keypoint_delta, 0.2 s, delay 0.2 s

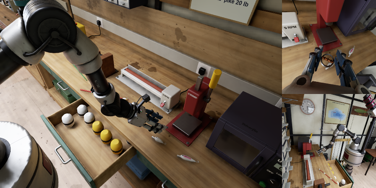R 78 635 488, 74 66 15, 19 1 -98, 47. Camera 1616, 0 68 73, 100 0 0

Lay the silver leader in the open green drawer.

R429507508514512438472511446
